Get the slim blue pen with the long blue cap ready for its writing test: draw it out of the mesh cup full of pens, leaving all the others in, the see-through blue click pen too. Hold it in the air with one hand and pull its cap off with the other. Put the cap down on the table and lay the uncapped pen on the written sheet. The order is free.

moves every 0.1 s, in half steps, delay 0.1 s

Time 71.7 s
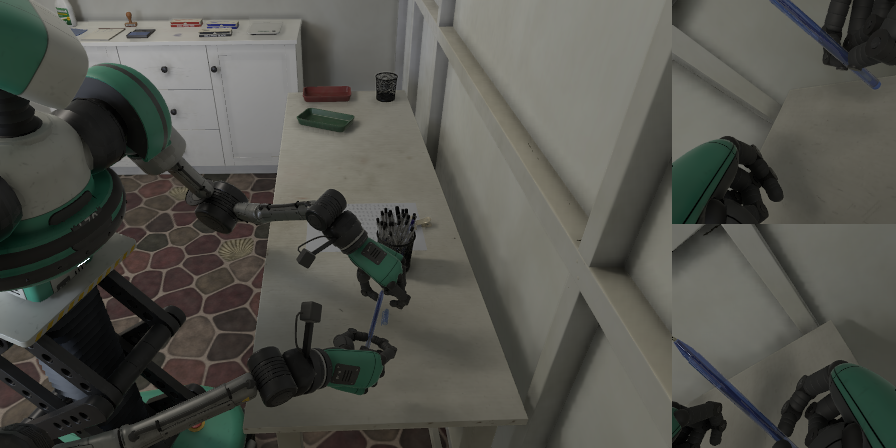C536 R516670397523539589592520467000t518536606i520554608m506545563r490543556l478542551e405648327 L525677424521598507420513558013t517473606i518434607m506457573r490460564l478461558e436663486

L478466465520526475500
L480466466520526475500
L480468469520524475500
L480470469520524475500
L480470469520524475500
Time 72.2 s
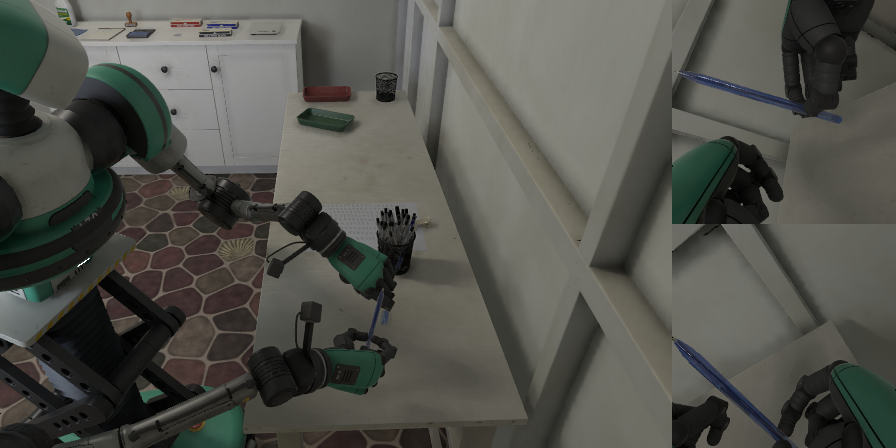C536 R516669397523539589592520467000t518536606i520554608m506545563r490543556l478542551e405648327 L521669416542589516436517575013t517473606i518434607m506457574r490460566l478461559e437662488

L480470469520526475500
L479470468520526475500
L480472469520524475500
L480470469520524475500
L480472469522524476500
